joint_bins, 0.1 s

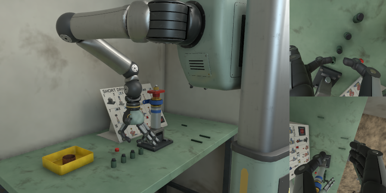R joints 133 53 -133 120 -72 17 -61, 457 -308 279, 0 0 -100, -85 -53 0, 63, tips 0 -41 144, 23 40 146, 0 40 146, -23 39 147. L joints 95 33 -127 123 -58 -14 35, 372 162 70, -1 0 -100, 76 64 -1, 24, tips 0 22 129, 23 -101 131, 0 -20 130, -23 -101 131. Torso joints 747. Base. Camera -437 635 423, 83 -54 -16, -55 -84 0

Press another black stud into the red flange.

128 128 128 128 128 128 128 129 128 128 128 128 128 128 128 128 128 128 128 128 122 127 127 122 131 125 123 49 128 128 128 128 128 128 128 128 128 128 128 128 127 128 128 128
